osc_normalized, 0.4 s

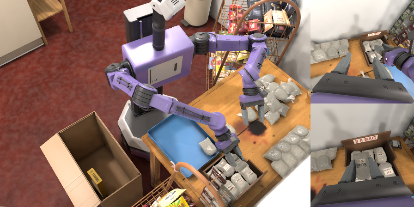R 693 76 873, 78 16 -61, 20 -98 0, 38. L 593 207 979, 72 -18 -67, -24 -97 0, 64. Base. Camera 988 -496 2178, -47 24 -85, 45 90 1

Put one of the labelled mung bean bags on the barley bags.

[0.258, 0.069, -0.215, -0.004, -0.003, 0.008, 0.23, 0.000, 0.000, 0.000, 0.000, 0.000, 0.000, -0.36, 0.000, 0.000, 0.000]
